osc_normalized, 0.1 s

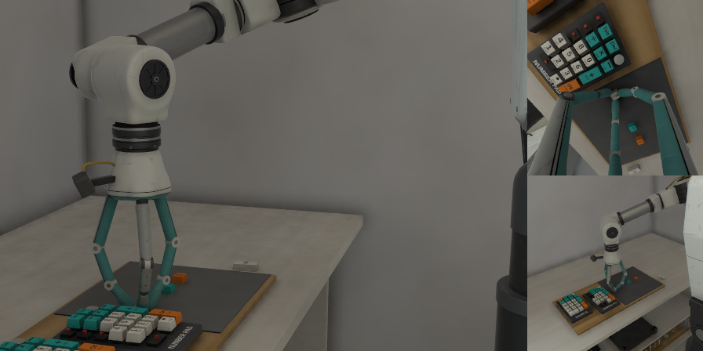R 496 -76 26, 0 0 -100, 49 -87 0, 14, tips 0 -14 199, 11 6 199, -11 8 199. Base. Camera 138 891 399, 20 -96 -20, -98 -20 1

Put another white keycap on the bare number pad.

[0.000, 0.000, 0.000, 0.000, 0.000, 0.000, 1.00, 0.000, 0.000, 0.000, 0.000, 0.000, 0.000, 0.000, 0.000, 0.000, 0.000, 0.000, 0.000]
